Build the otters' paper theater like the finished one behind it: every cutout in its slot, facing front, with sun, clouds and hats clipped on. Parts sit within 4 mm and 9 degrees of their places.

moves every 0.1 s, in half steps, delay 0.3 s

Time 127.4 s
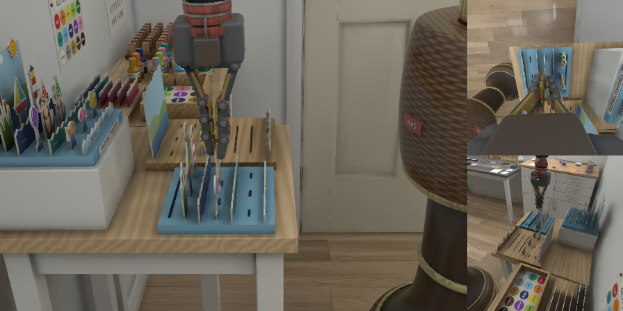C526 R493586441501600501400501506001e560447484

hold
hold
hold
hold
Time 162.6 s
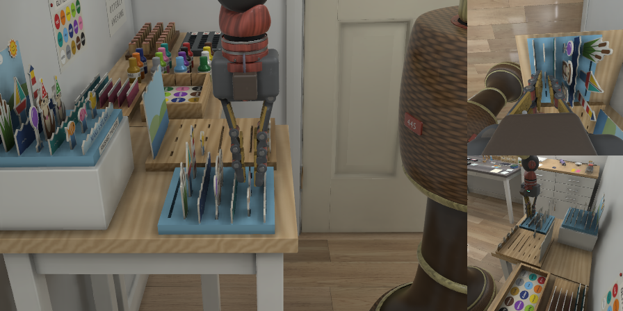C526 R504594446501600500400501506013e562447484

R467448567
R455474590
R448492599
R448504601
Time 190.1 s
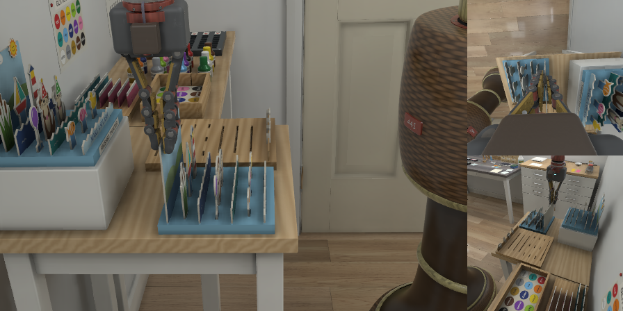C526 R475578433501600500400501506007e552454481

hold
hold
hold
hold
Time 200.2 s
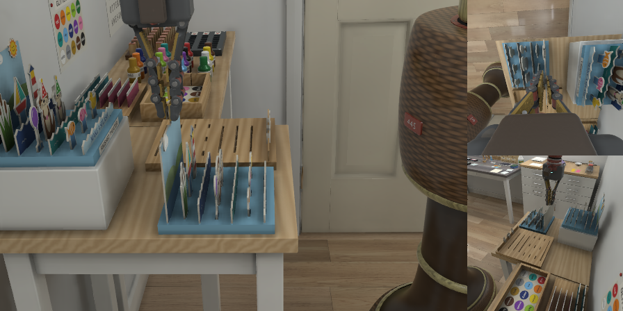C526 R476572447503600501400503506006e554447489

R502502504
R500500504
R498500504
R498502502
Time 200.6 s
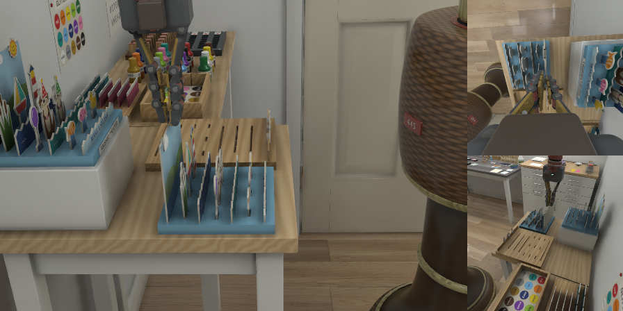C526 R476574447503600501400503506006e554448489

R502506502
R504508502500500502500
R504510502500500504500
R502508502499500506500
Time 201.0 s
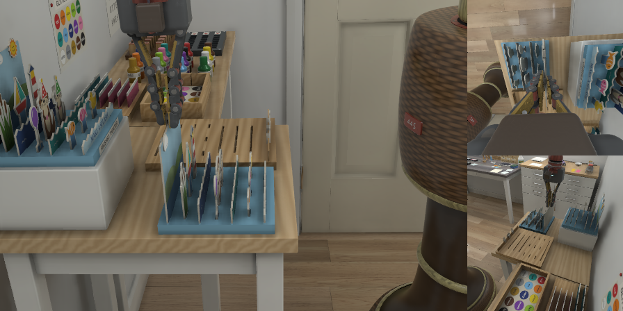C526 R475575447503600501400503506006e553449488

R502506502
hold
hold
hold
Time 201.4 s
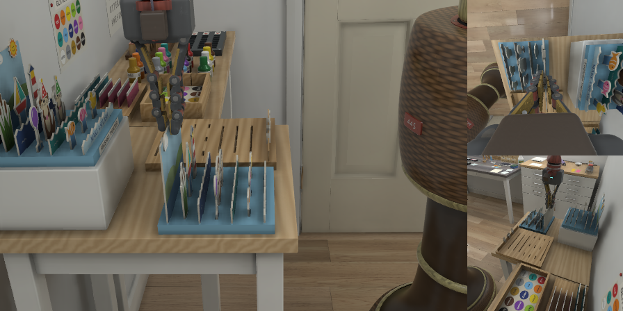C526 R476577448501600501400501506006e553449488

R502496502500500500513
hold
hold
hold
hold
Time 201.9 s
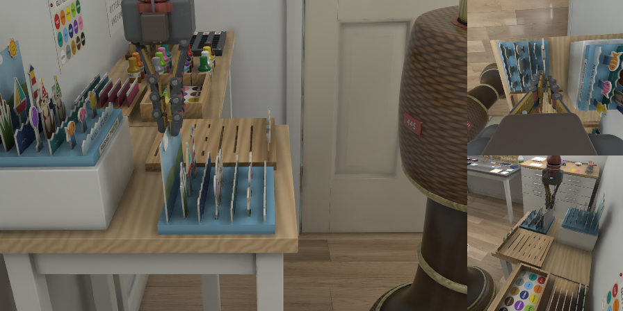C526 R476578447501600501400501506007e553449488

hold
hold
hold
R502478502
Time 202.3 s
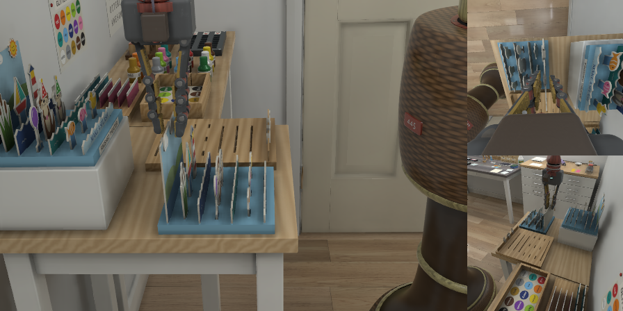C526 R476578447501600501400501506019e553449488

R502458504
R503434506
R513430515
R527448535
R545480557
R559512576
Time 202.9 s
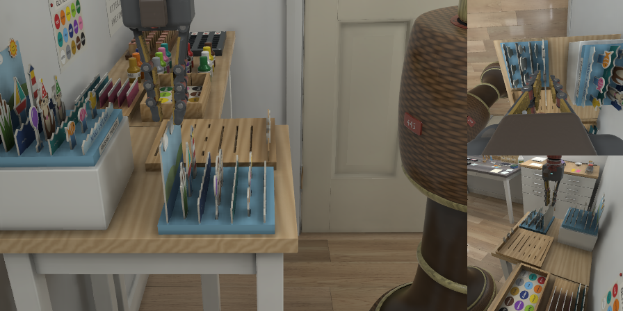C526 R476568448500600501400500506019e557444490

R566530585
R569538589
R569540589
R569538589500500498500
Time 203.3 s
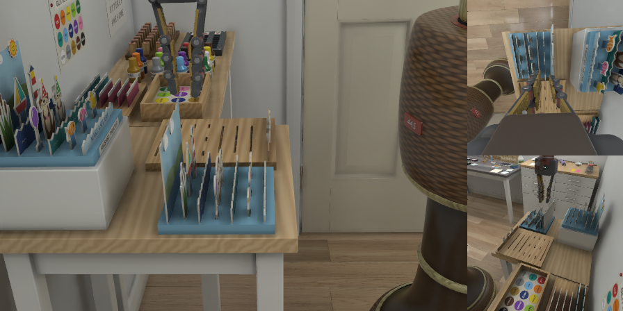C526 R487568461500600500400500505019e564436497

R569540589
R569540589
R567540589
R560542578
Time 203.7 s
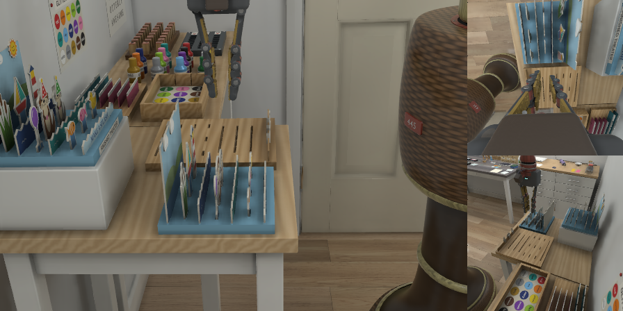C526 R500577479501600500400501506019e570432505

R550544563
R532542541
R518536524
R507524509
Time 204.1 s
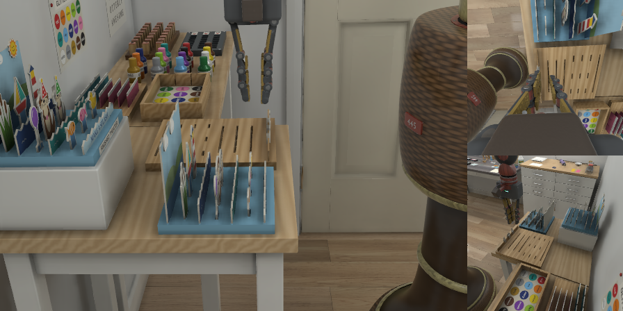C526 R511584493501600500400501506019e572432511

R504514502
hold
R502498502
hold
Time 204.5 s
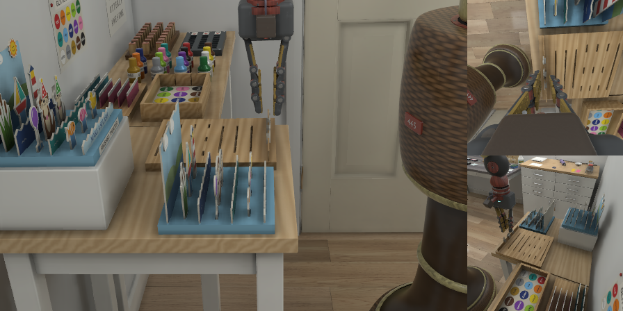C526 R514591497501600500400501506019e569434512

hold
hold
hold
hold
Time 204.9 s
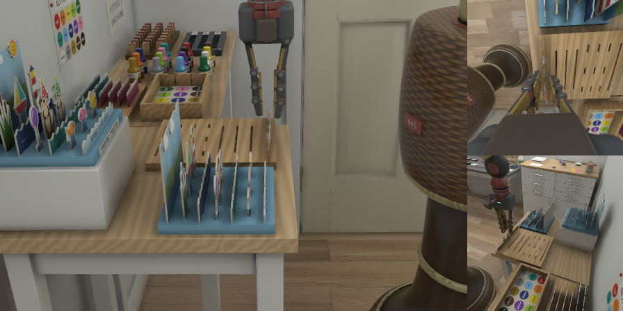C526 R514592497501600500400501506019e569434512

hold
R500498500
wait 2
R502496502
hold
R502506502
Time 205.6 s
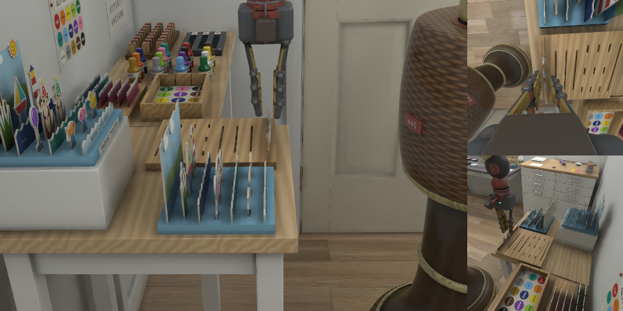C526 R514592497501600500400501506019e569434511

R502522500
R502536500
R502538500
R502532502
R502518502
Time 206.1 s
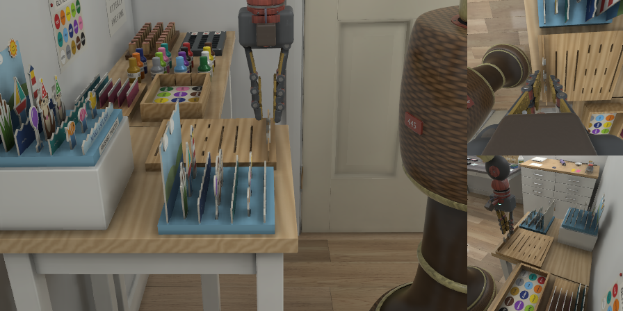C526 R514596497501600500400501506019e566437511

R502508502
hold
R502498502
hold
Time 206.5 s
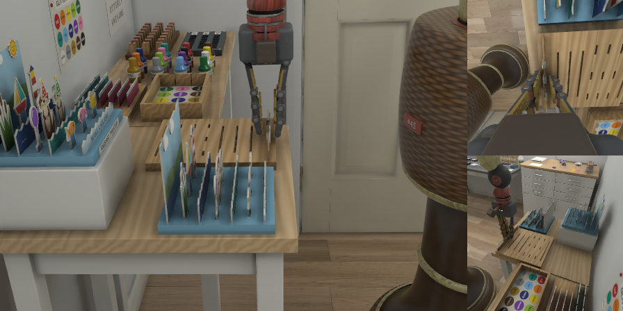C526 R514601497501600500400501506019e564440510

R502496502500500500481
hold
hold
hold
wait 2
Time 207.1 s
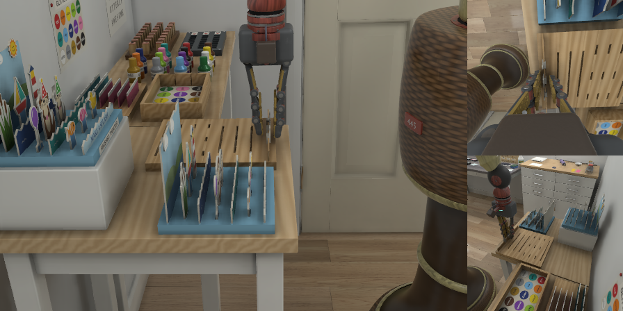C526 R514601497501600500400501506017e563440510

hold
hold
hold
hold
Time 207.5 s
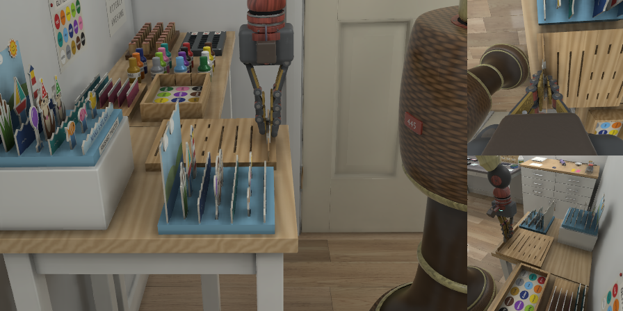C526 R514601497501600500400501506007e564440510

R502480502
R502458502
R498430500
R494414495
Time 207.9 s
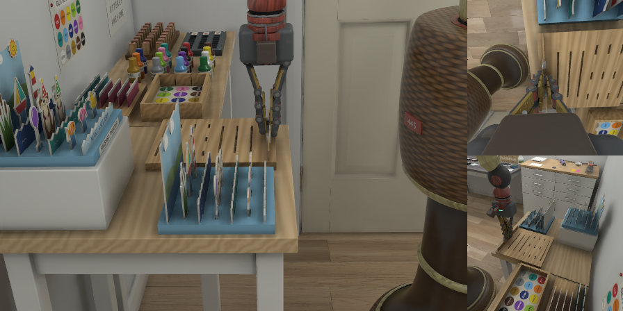C526 R514600497501600501400501506006e564440510

R476410477
R454420457
R434436439
R423450430
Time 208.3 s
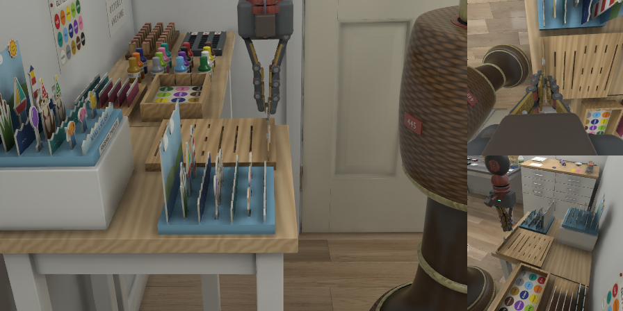C526 R512583494501600500400501506006e572431512

R419456425
R419456425
R421454428
R423458430
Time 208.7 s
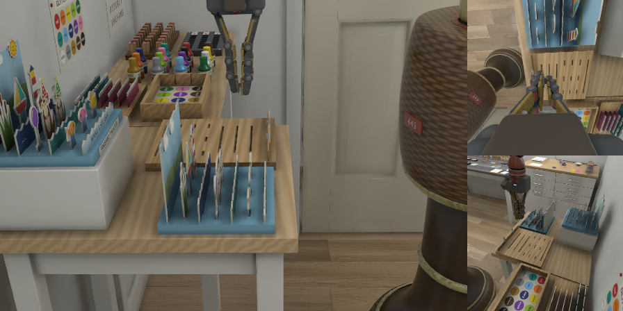C526 R498575481502600501400502506006e569432506

R428472434
R439488446
R461510466
R482520484
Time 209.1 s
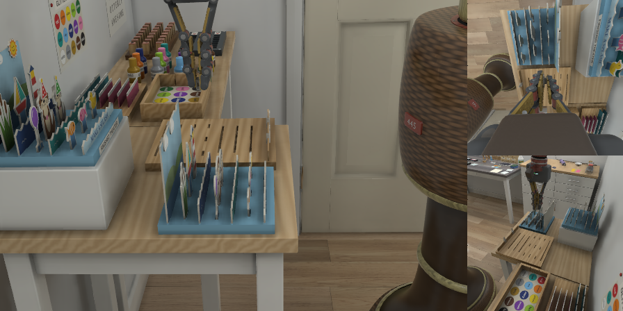C526 R482567467502600501400502506006e561438499

R498522498
R502510502
R504504504
hold
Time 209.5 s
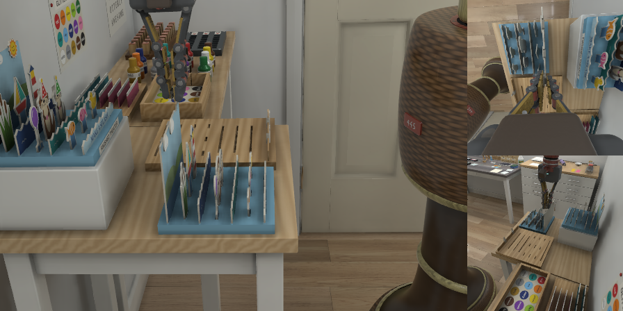C526 R476571461502600501400502506006e557442496

hold
hold
hold
R504500502500500498500
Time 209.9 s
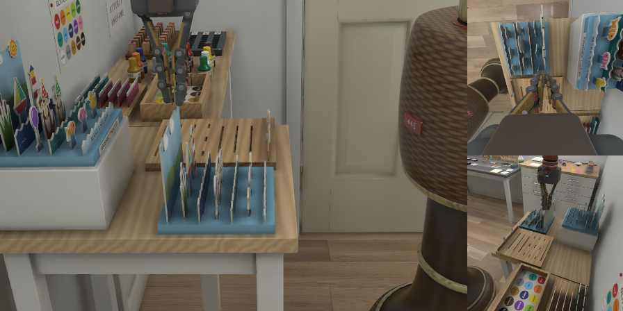C526 R476572462501600501400501506006e556443496

R504504502498500496500
R504508502498500496500
R502506502
R502504502
R500500502
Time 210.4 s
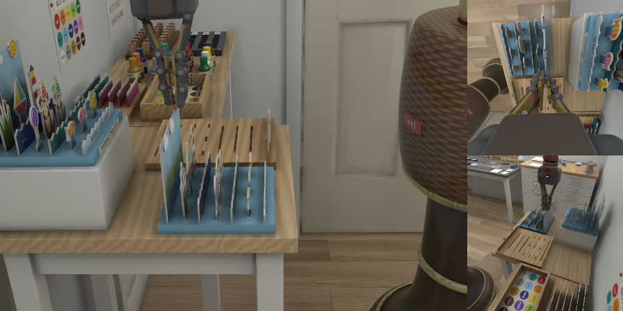C526 R477573462503600500400503506006e555444496

R500500504
R498500504
R498504504
R500506502
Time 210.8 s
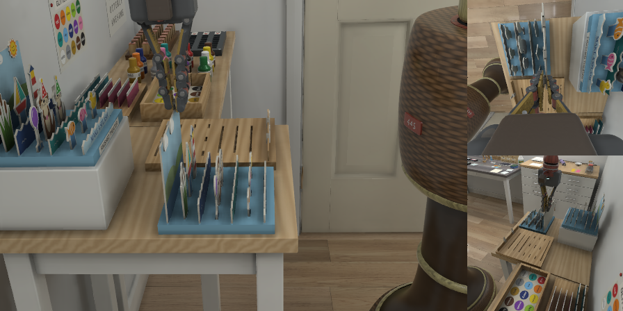C526 R477574462504600500400504506006e555445496

R502508502500500502500
R504510502499500506500
R504508502
R504504502
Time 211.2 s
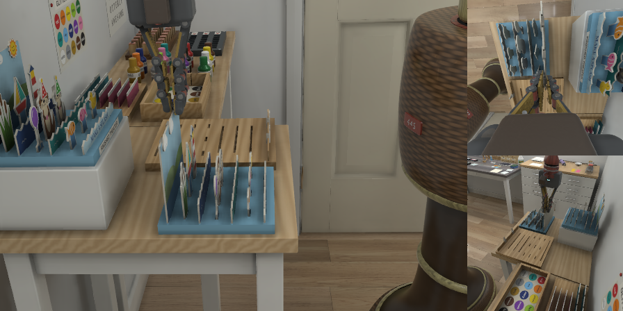C526 R476576462503600500400503506006e554445496

R502500502
hold
Re489500491
hold
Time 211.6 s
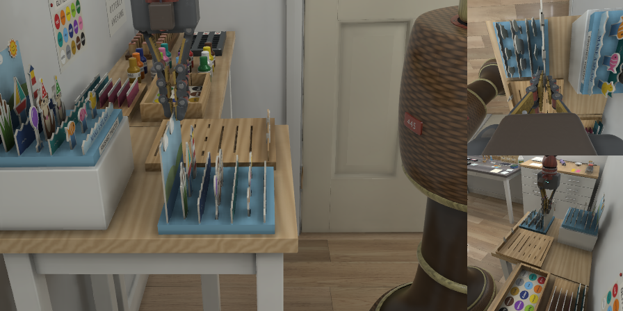C526 R476578462501600500400501506006e554445496

hold
hold
hold
R502496502500500500513
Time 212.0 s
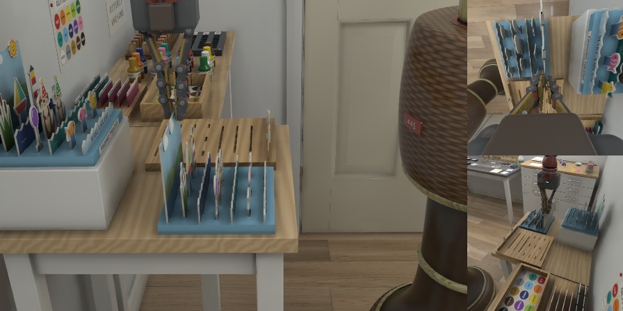C526 R476578462501600500400501506006e554445495

hold
hold
hold
hold
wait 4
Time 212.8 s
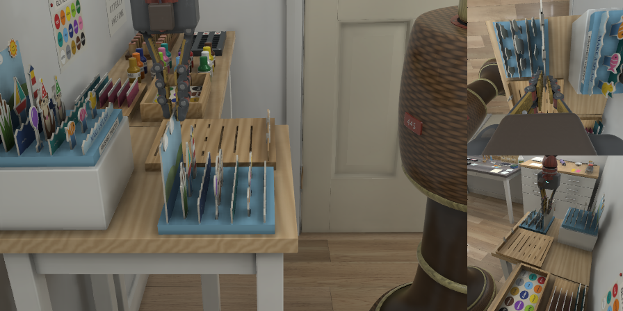C526 R476578462501600500400501506017e554445495

hold
R502480502
R502460502
R504434504
R509428511
R521442528
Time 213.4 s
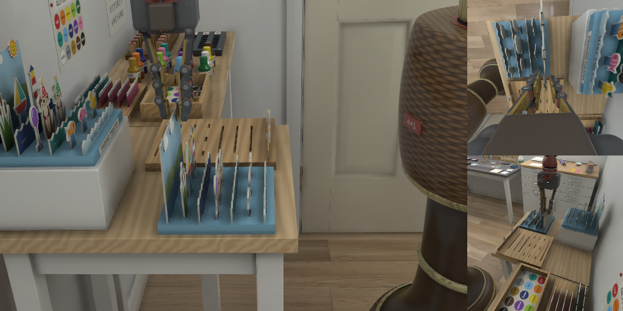C526 R476574462501600500400501506019e555443496

R540472546
R556506566
R565528577
R570542583
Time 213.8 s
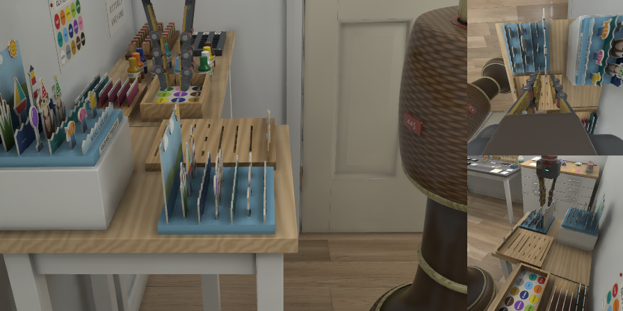C526 R480564466501600500400501506019e562436500

R572544584
R572544584
R572544584
R572544584
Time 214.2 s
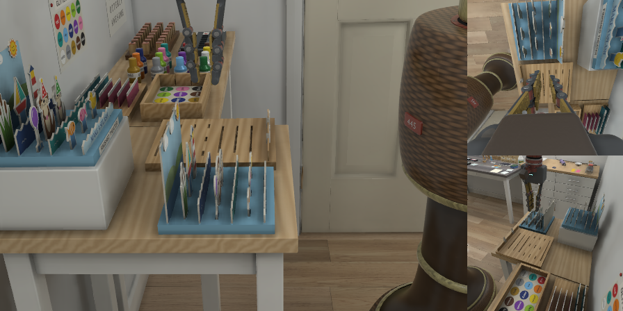C526 R493571482501600500400501506019e568431507

R570544581
R561546573
R548546559
R530544537
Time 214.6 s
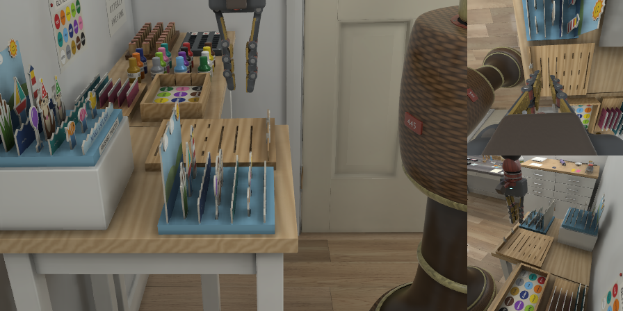C526 R506580496501600499400501506019e572430514

R516534520
R507524507
R504512502
hold
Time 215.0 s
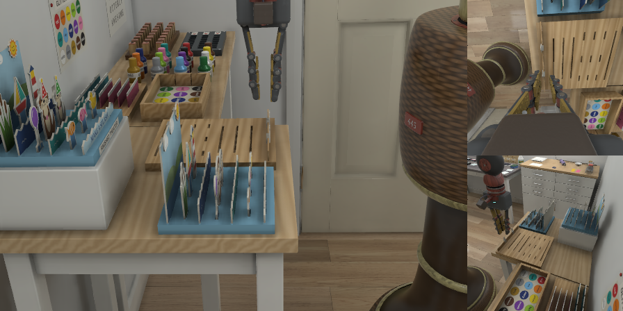C526 R515590506501600500400501506019e570432517

R502498502500498500500
R502496502
hold
hold
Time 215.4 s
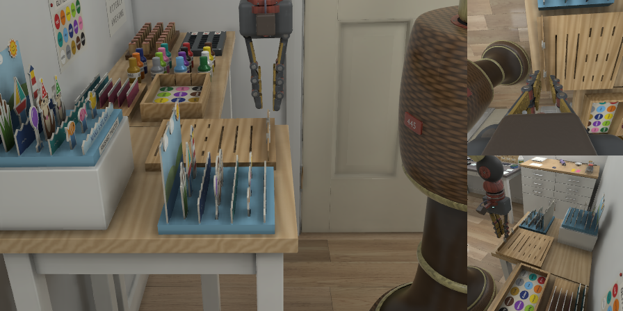C526 R515592506501600500400501505019e569433516

R502514498
R502530498500502500500
R502540498
R500536500
R500524502
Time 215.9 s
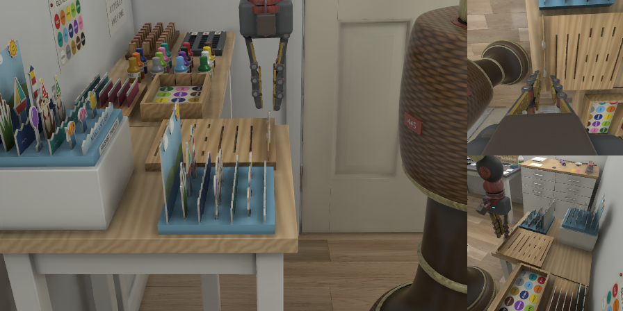C526 R515594506501600500400501505019e567435516

R502514502
hold
hold
hold
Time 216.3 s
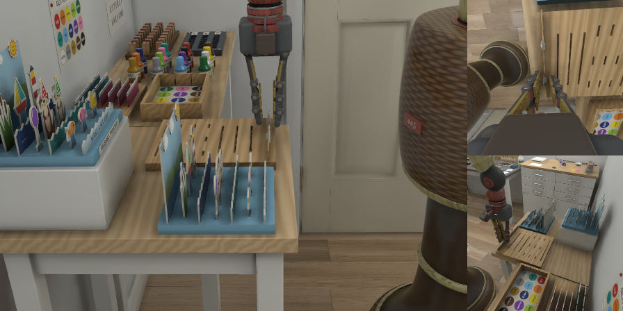C526 R515601506502600500400502506019e563439515

R502498502500500500481
hold
hold
hold
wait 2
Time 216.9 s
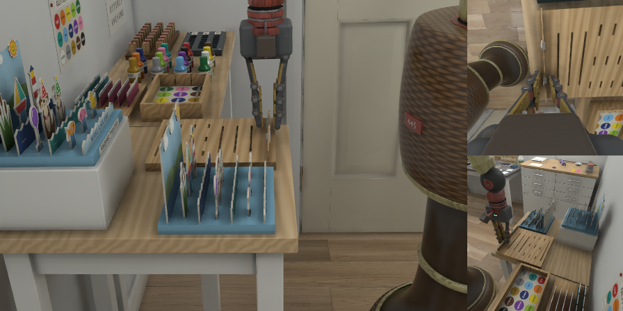C526 R515601506502600500400502506019e563439515

hold
hold
hold
hold
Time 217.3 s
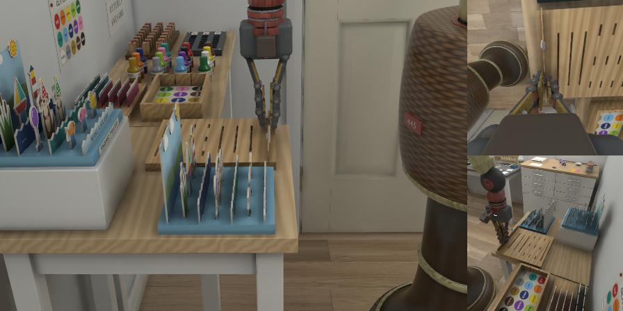C526 R515601506502600500400502506007e563439515

hold
hold
R502478500
R500458500
R497434492
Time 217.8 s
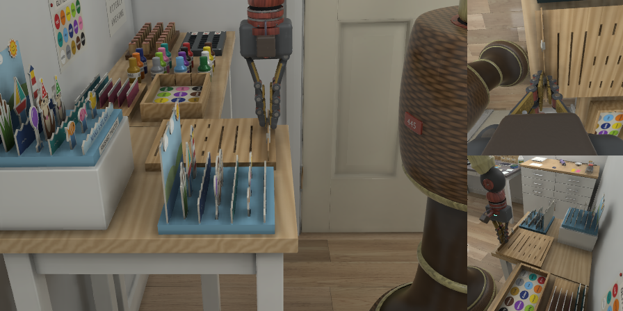C526 R515601506502600500400502506006e563439515

R494426479
R483432448
R474450417
R466466396
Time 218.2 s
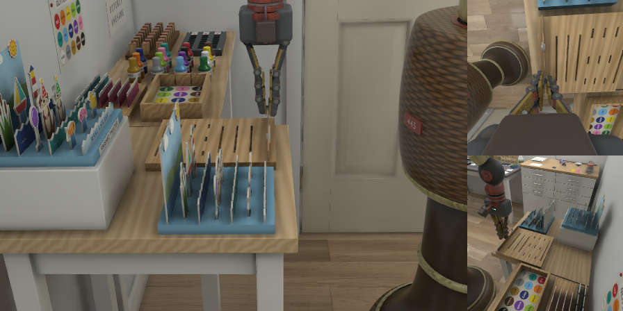C526 R514590504501600500400501506006e569433515

R463474390
R465476390
R465476392
R464476394
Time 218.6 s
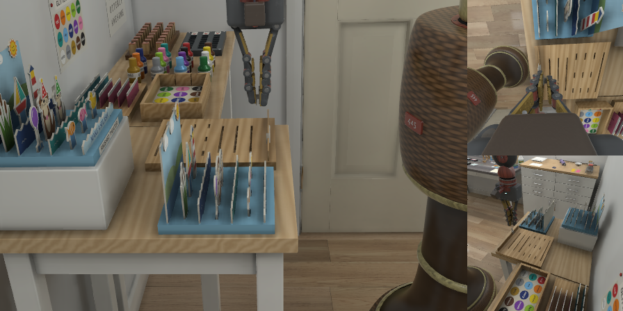C526 R508583485502600501400502506006e570432507

R464478394
R465478392
R464480394498500502500
R467490404
